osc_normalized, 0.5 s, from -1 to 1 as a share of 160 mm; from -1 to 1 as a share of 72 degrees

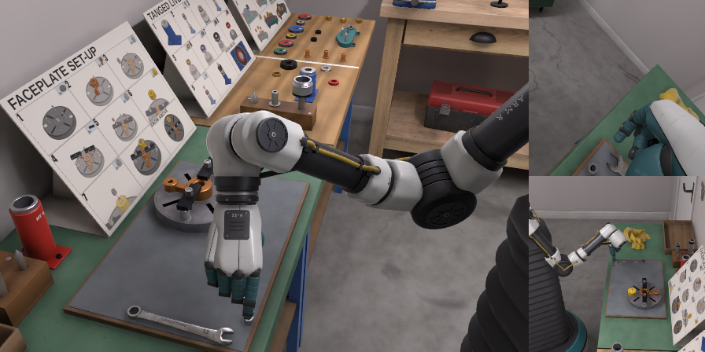R 453 -203 80, 0 0 -100, 20 98 0, 32, tips 15 14 124, 16 79 125, 7 44 74, -10 40 66, -22 39 59. Base. Camera 520 268 633, -15 -80 -58, -98 19 0

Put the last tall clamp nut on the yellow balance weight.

[0.000, 0.001, -0.165, 0.000, 0.000, 0.000, 0.84, 0.001, 0.067, -0.005, 0.000, -0.069, -0.005, 0.000, 0.000, -0.007, 0.000, 0.000, 0.000, 0.003, 0.002, -0.007, 0.000, 0.000, 0.000]
